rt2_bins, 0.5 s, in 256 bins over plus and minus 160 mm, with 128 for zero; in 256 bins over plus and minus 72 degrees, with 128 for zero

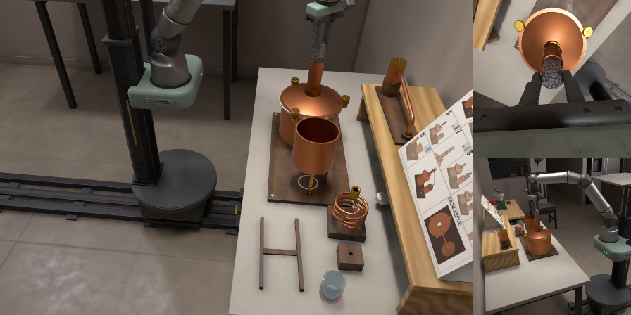R 577 -201 1068, 0 0 -100, -77 -63 0, 34. Base. Camera 431 -1342 1596, -7 74 -67, 99 10 1

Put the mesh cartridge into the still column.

0 128 128 102 128 128 128 185 128 128 128
